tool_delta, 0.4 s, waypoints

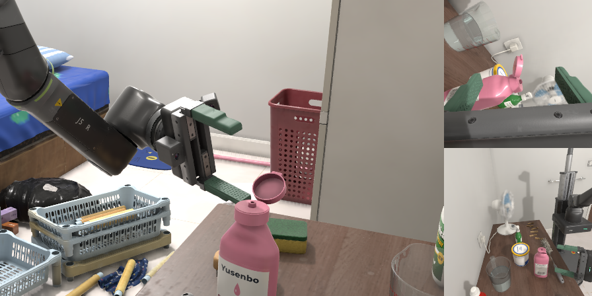R 31 283 769, 67 4 -74, -17 -96 -21, 100. Camera 496, 2 32 95, 100 -5 0

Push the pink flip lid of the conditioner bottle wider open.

R503538449500500500510
